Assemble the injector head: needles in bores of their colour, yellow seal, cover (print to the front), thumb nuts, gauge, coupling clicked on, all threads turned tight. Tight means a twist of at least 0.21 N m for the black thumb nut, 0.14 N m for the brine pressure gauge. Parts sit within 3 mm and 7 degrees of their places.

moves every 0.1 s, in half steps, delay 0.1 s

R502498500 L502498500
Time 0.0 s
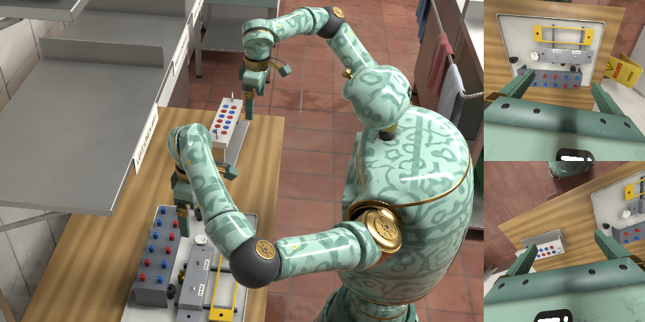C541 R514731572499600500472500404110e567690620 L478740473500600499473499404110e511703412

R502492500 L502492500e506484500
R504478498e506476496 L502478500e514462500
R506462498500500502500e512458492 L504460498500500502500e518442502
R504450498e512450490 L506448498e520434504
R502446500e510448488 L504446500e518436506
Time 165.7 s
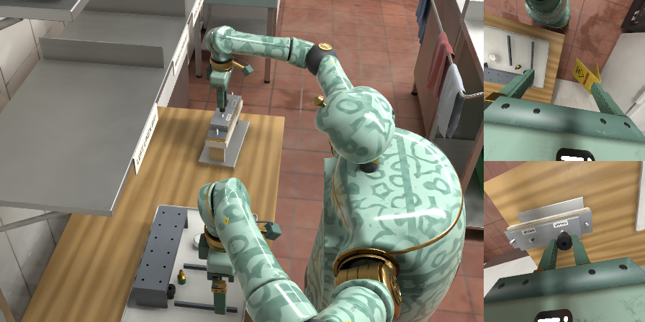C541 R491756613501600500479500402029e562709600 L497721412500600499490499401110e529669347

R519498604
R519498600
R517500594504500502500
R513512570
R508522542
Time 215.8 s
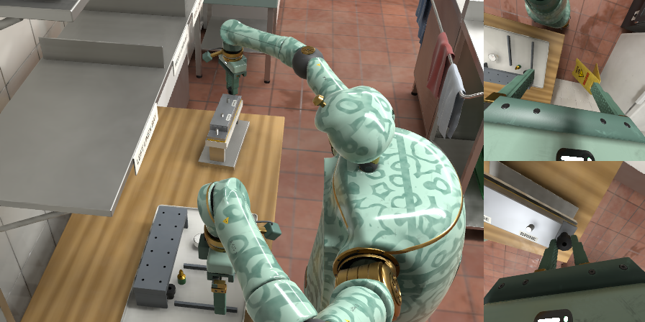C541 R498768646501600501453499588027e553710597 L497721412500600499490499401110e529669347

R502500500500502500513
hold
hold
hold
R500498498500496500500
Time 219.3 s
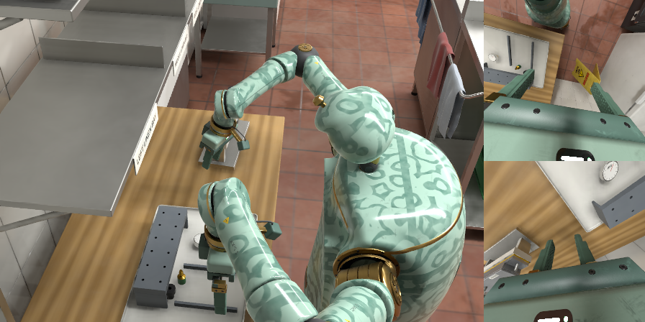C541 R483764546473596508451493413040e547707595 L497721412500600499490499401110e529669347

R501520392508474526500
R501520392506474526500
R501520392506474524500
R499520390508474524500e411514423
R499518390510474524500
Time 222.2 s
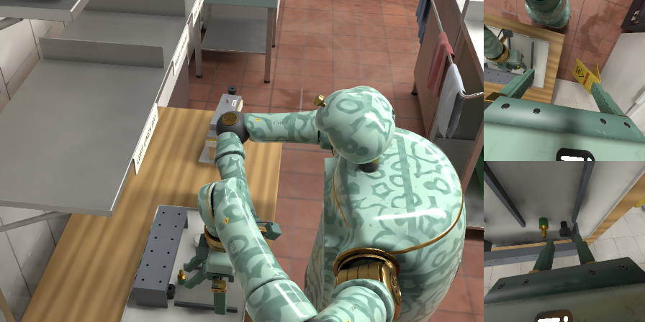C541 R469789465438578492513501401040e500725539 L497721412500600499490499401110e529669347

R486508498
hold
hold
R500498500
R498502500
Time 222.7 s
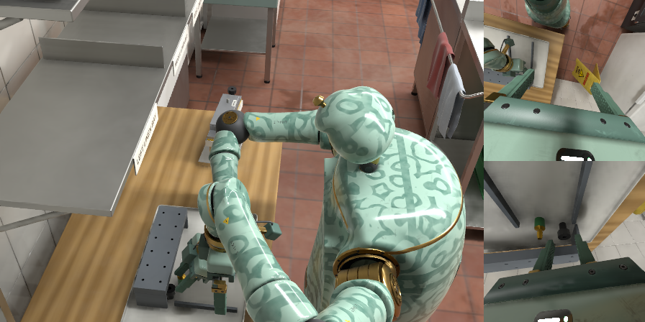C541 R466790465443582492513500401040e500724539 L497721412500600499490499401110e529669347

R492516498500502498500
R484530498500506498500
R478534498
R480530500
R488516500
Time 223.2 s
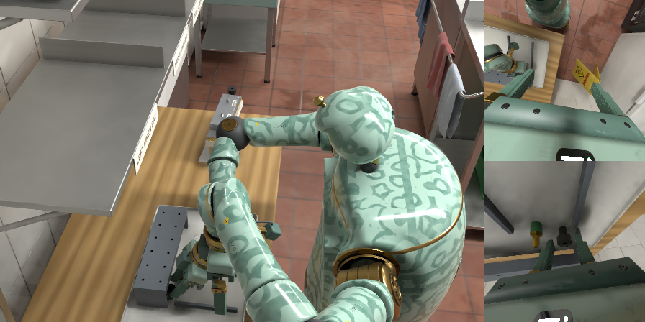C541 R462797464443582494511500401040e500728536 L497721412500600499490499401110e529669347

hold
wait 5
R502498498
hold
hold
hold
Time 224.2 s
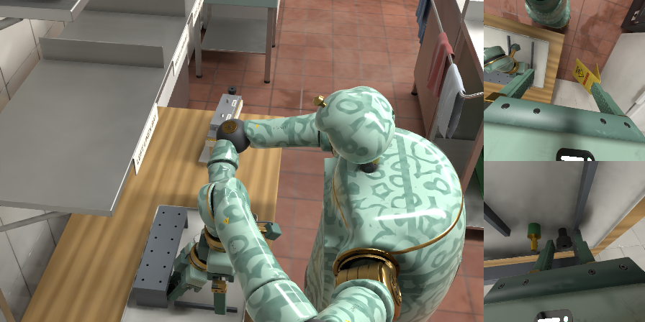C541 R461798464443582494511500401040e500729536 L497721412500600499490499401110e529669347

R500500500500500500476
hold
hold
hold
R508492502
R518476502
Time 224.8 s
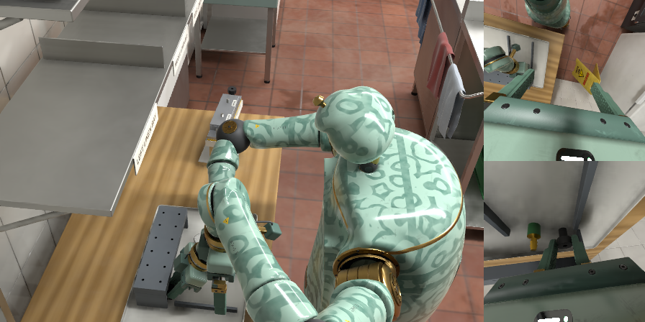C541 R462798464443582494511500401029e500729536 L497721412500600499490499401110e529669347

R528466504
R534468506
R532458514
R528436526e500450528
R524422544
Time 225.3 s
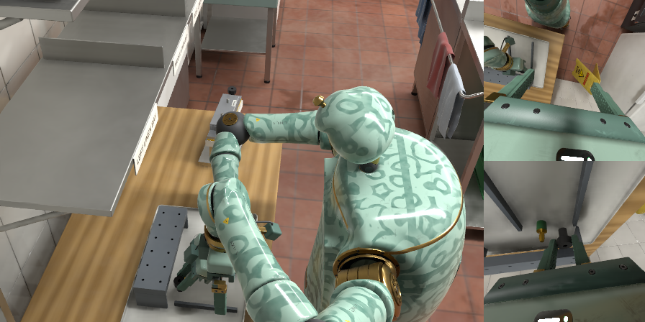C541 R469788466443582493511500401029e500720541 L497721412500600499490500401110e529669347

R521424562502504500500
R519440580502506500500
R515460594500508498500
R511474602500510498500
R511480606502510500500
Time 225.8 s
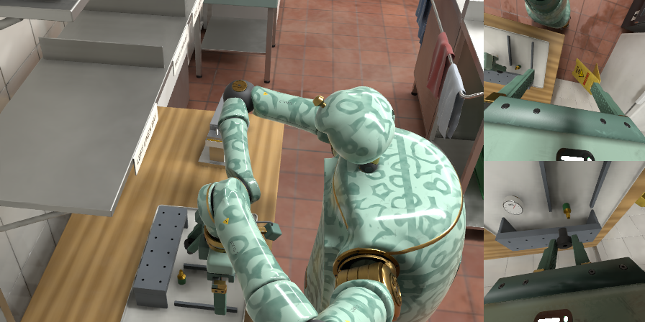C541 R474772484443582496507500400029e506710557 L497721412500600500490500401110e529669347

R511482606502510500500
R511482606500510498500
R511482604500510498500
R511482604502508500500
R511482604502508500500
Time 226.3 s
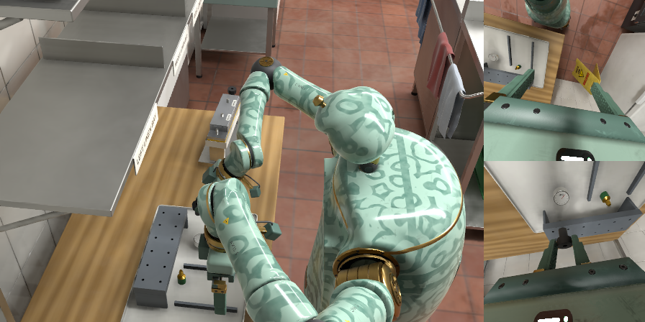C541 R477767516444583501498500400029e530708586 L497721412500600500490500401110e529669347

R511482604500510500500e601496561
R511482604500510500500
R511482602500510500500
R511480602500510500500
R511480604502510500500
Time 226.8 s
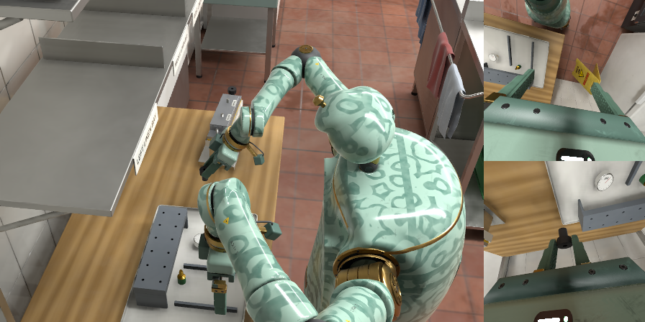C541 R480762542444583506490500400029e553709598 L497721412500600500490500401110e529669347

R511482604502510500500
R511482602500510500500
R511482602500508500500
R511484604502508500500
R513486604502506500500
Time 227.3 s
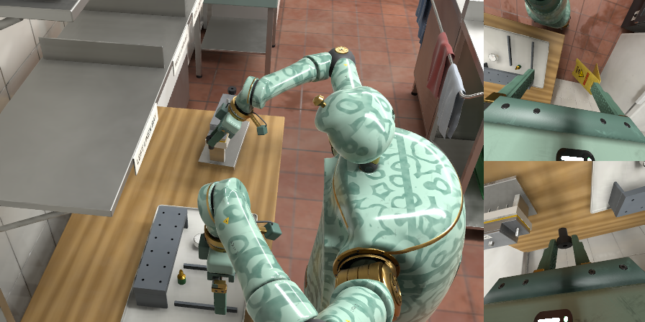C541 R484758570445583510482500402029e577713601 L497721412500600500490500401110e529669347

R515490598500504500500
R515502582
R511516554
R506518528
R502510510e504508498
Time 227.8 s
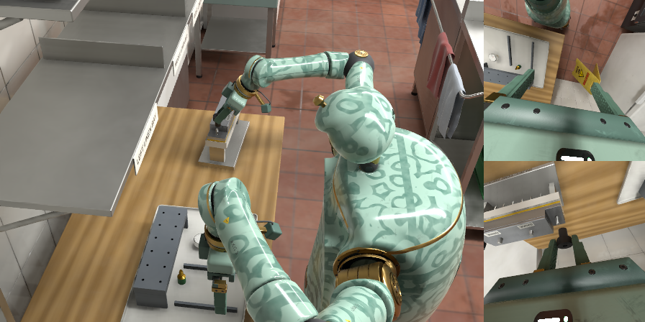C541 R488758594446583512479501402029e589714600 L498721412500600499490499401110e529669347

hold
hold
hold
R496504498500500502500
R492508498500500504500
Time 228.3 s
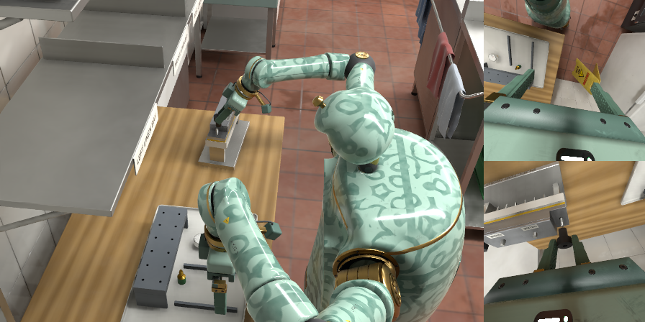C541 R488759595446583512479501402029e590715600 L497721412500600499490499401110e529669347

R494506500500500504500
hold
R502508500
R502514500
R500516500
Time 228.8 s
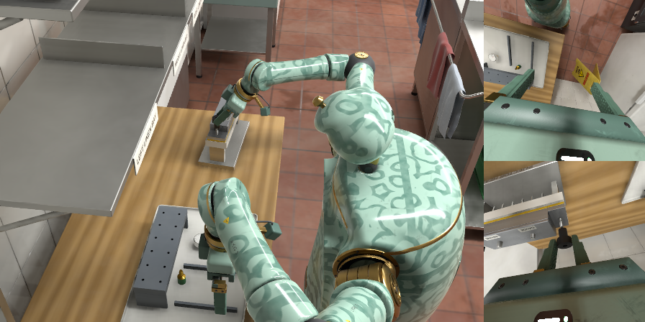C541 R487761595444582512479500402029e590716600 L497721412500600499490499401110e529669347

R500518500
R500520500
R500518500
R502510500
hold
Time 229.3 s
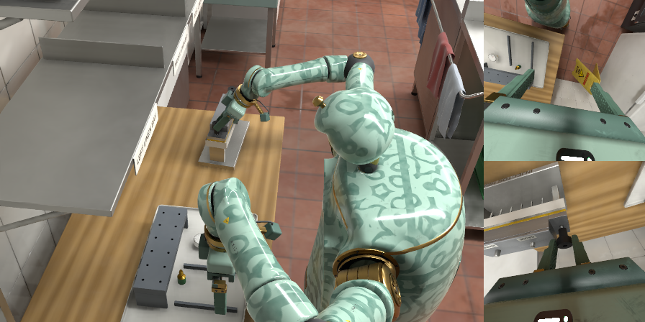C541 R487767595444582512479500402029e589716600 L497721412500600499490499401110e529669347

hold
hold
R502500498500500500511
hold
hold
R500498500
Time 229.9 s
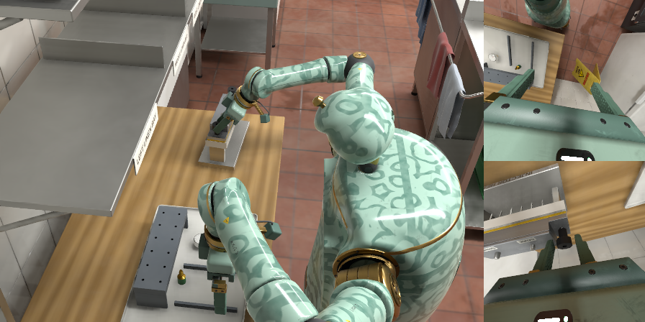C541 R487767595444582512479500402040e589716600 L497721412500600499490499401110e529669347

R500498502498500496500
R500500500496500490500
R500502500496500480500
R500502500496500474500
R498500500494500470500
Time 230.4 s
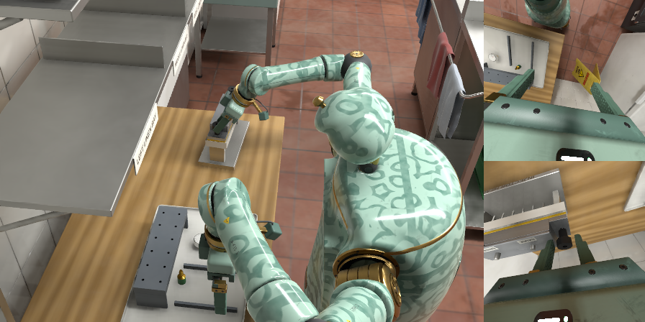C541 R487767595453588510479500402040e583714601 L498721412500600499490499401110e529669347

R500500500494500468500
R500500500494500468500
R500500500494500468500e440484499
R500500500494500468500
R502500500494500468500
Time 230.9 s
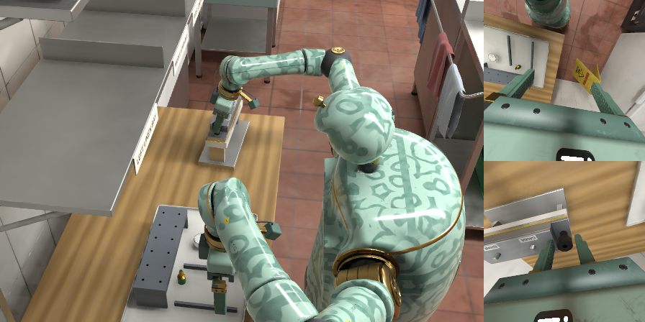C541 R487767595481598505479500402040e568711601 L497721412500600499490499401110e529668347

R502500500496500472500
R500498500498500480500
R500498498498488488500e476490496
R502498500500466494500
R502498500500440498500
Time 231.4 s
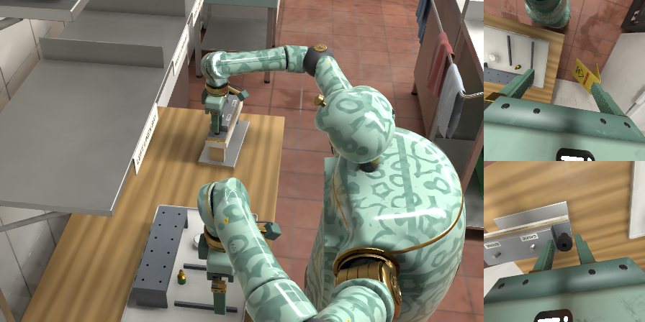C541 R487767595501600501482501402040e559709599 L497721412500600499490499401110e529669347

R502500500500418500500
R500500500500406502500
R500498500500400502500
R502498500500400500500
R502500500500400500500
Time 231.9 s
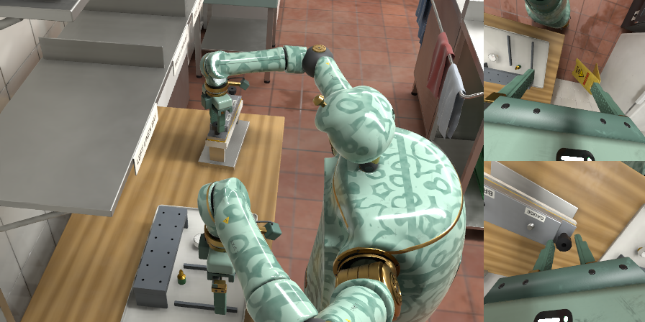C541 R487767595501600501556500417040e559710599 L497721412500600499490499401110e529669347

R500500500500400500500
R500498500500400500500e498496500
R500498500500400500500
R500498500500402500500
R502500500500400500500
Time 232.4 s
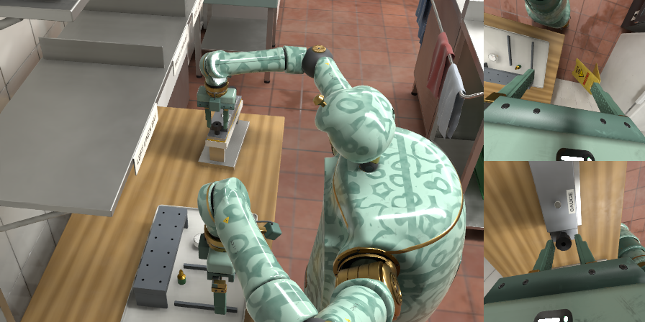C541 R487767595502600501600498506040e559711599 L497721412500600499490499401110e529668347

R502500500500400500500
R500500500500400500500
R500498500498400502500
R500498500498400502500
R502500500500400500500
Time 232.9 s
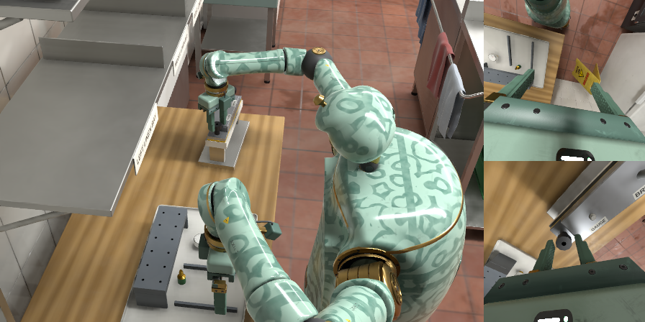C541 R487767595501600501553499585040e559713599 L497721412500600499490499401110e529668347

R502500500500400500500
R500498500500402500500e498498500
R500498500500412500500
R500498498500428500500
R502500498500454500500
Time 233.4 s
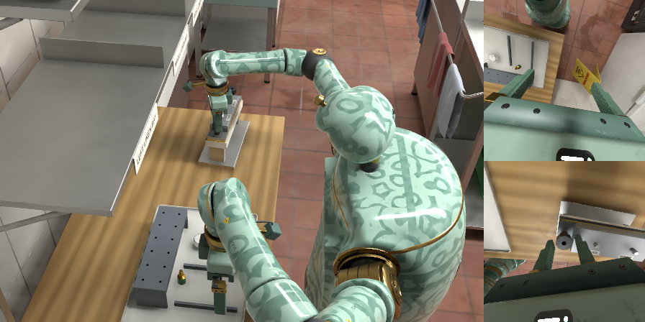C541 R487767595502600501474499597040e559713599 L497721412500600499490499401110e529669347

R502500500500480500500
hold
hold
hold
R498498500
R498498498500500500476
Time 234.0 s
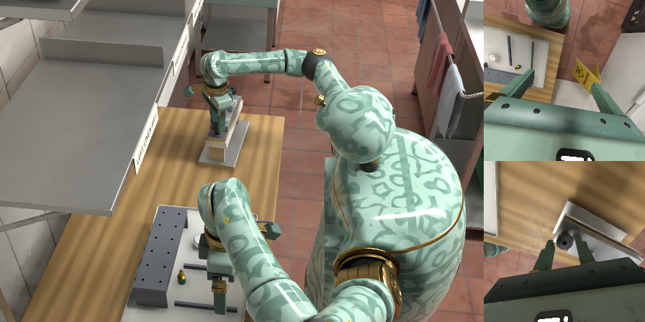C541 R487767595502600501454500589040e559713599 L497721412500600499490499401110e529668347

hold
hold
hold
R500500498500504500500
R500500498500524500500
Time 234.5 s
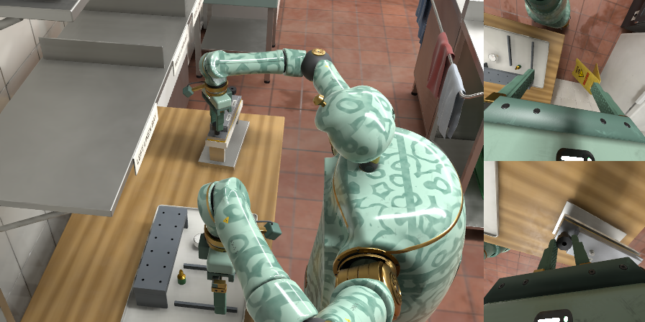C541 R487767595502600501454499589029e559713599 L497721412500600499490499401110e529668347

R500500498500550502500
R500500498500576502500
R500500498500596500500
R500500498500604500500
R500500498500606500500e500492500
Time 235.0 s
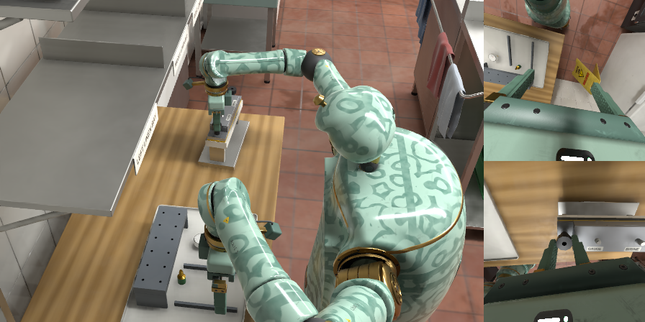C541 R487767595502600501507499600029e559713599 L497721412500600499490499401110e529669347

R502500498500606500500
R502500498500606500500
R500500498500606500500
R500500498500606500500
R502500498500606500500
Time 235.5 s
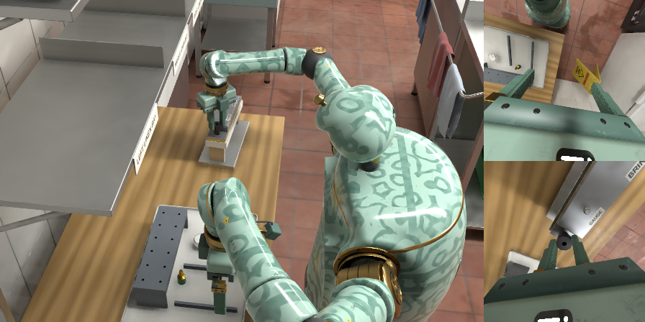C541 R487767595501600501592499538029e559712599 L497721412500600499490499401110e529668347

R502500498500606498500e498492500
R502500498500606498500
R502500498500606498500
R502500498500606498500
R502500498500606498500
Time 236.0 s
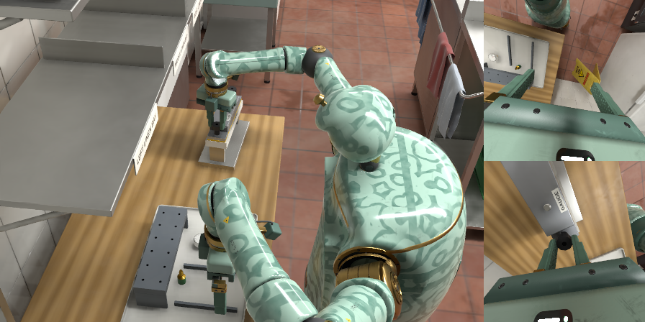C541 R486767595501600501587500451029e559710599 L497721412500600499490499401110e529668347

R502502498500606498500
R502502498500604498500e498492500
R502502498498606498500
R502502498498606500500
R502502498500606500500
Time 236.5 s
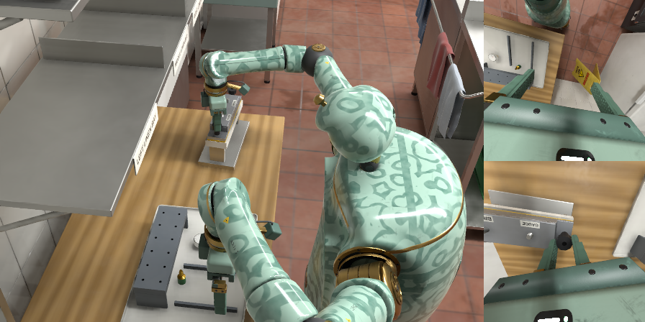C541 R486767595501600501506501400029e559709599 L497721412500600499490499401110e529668347

R502502498498606498500
R502502498498606500500
R502502496500606500500e500490500 Le502500500
R502502496500606500500
R502502496498606500500
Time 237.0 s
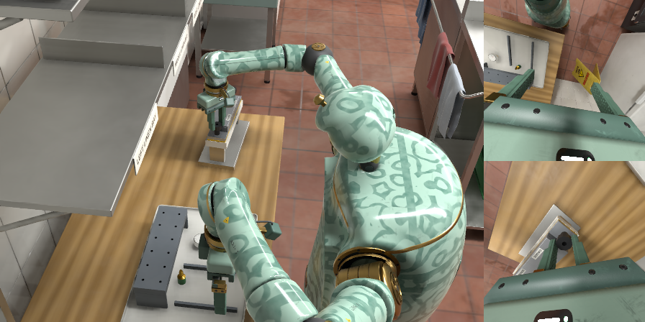C541 R486767595501600502419502442029e559708599 L497721412500600499490499401110e529668347

R502502496498606500500
R502502496500602500500
R502502496500586500500
R502502496498564500500
R502502496498534500500
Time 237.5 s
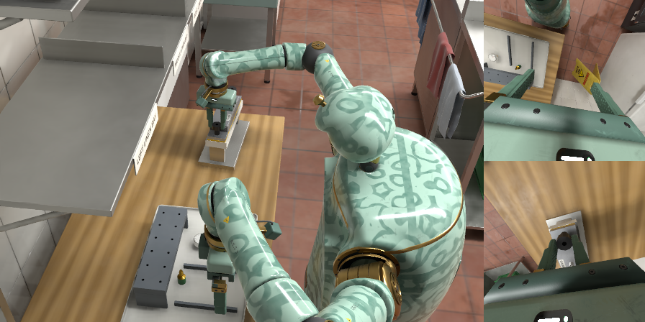C541 R487767595501600502405500532029e559707599 L497721412500600499490499401110e529668347

R502502496500510500512
hold
hold
R500498500498500500500
R500498502498496500500
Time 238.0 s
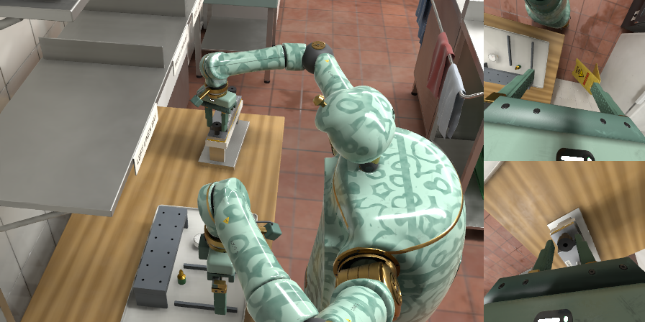C541 R487768595501600502411500546041e559707599 L497721412500600499490499401110e529668347

R500500500500476500500
R500500500500450500500
R500498500500422500500e500496502
R502498500500402500500
R502498500500396500500
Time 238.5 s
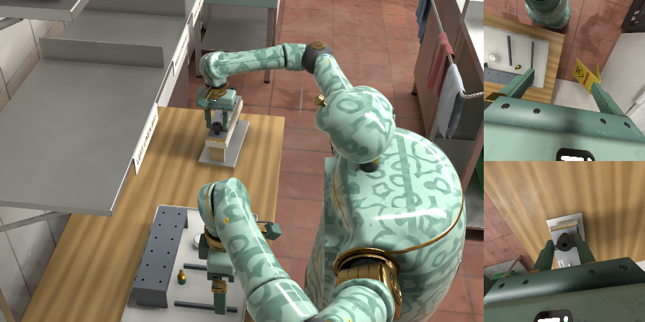C541 R487767595501600501400501502041e559707599 L497721412500600499490499401110e529668347

R502500500500394500500
R500500500500394502500
R500500500500394500500
R500498500500394500500
R500498500500394500500
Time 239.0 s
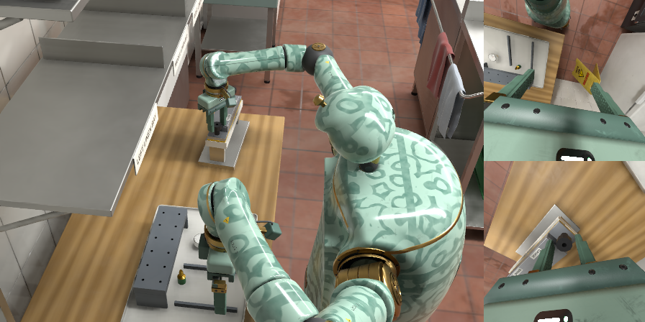C541 R487767595501600501437502422041e559708599 L497721412500600499490499401110e529668347

R502500500500394500500
R502500500500394500500e498500500
R502500500500394500500
R500498500500394500500
R500500500500394500500
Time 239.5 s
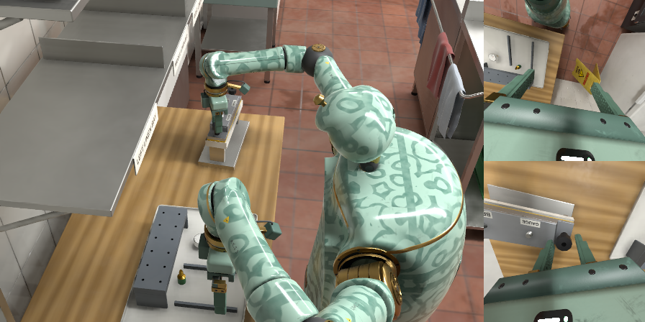C541 R487767595501600501532501405041e559709599 L497721412500600499490499401110e529668347

R500500500500394500500
R502498500500392500500
R502498500498392500500
R500500500498394500500e498500500
R500500500500394500500
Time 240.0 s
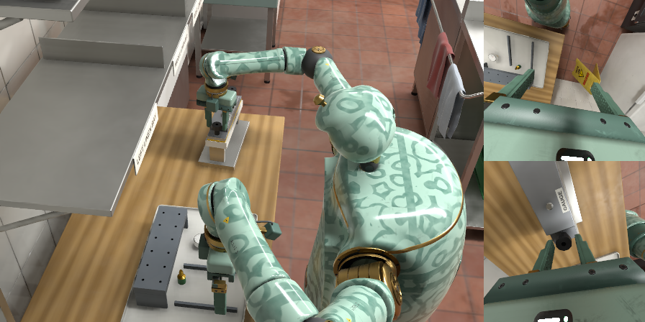C541 R487768595502600501599498487041e559711599 L497721412500600499490499401110e529668347

R500498500500394502500
R502498500500394502500
R502498500500394500500
R500500500500394500500
R500500498500394500500
